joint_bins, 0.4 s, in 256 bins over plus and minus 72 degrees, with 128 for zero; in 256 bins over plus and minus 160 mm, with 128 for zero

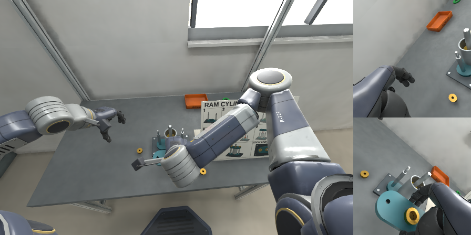R joints 8 90 -106 126 48 -96 120, 332 -7 147, 1 0 -100, 100 1 1, 53, tips 15 13 124, 23 81 125, 6 81 125, -10 42 56, -22 42 51. L joints 72 95 -92 122 72 -54 37, 436 209 207, 0 0 -100, -94 34 0, 76, tips 15 -1 124, 24 -92 125, 6 -92 126, -10 -41 66, -21 -39 60. Torso joints 591. Base. Head -5 50. Camera 110 -5 647, 64 -6 -77, -9 -100 0

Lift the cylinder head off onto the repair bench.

122 108 98 115 99 138 143 101 128 128 128 128 128 128 128 128 128 128 128 128 128 128 128 124 129 128 129 125 125 136 203 128 128 128 128 128 128 128 128 128 128 128 128 128 128 128 126 128 128 128 128 128
